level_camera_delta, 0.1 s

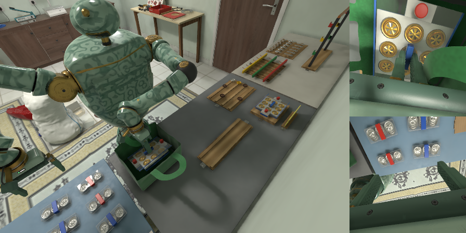R -480 526 220, 0 100 0, -73 0 -69, 110. L -159 640 397, 25 93 -28, -63 38 68, 11. Base. Camera 741, -4 73 68, 100 6 0

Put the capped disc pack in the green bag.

R500500500 L502521499513500513489 B500500500
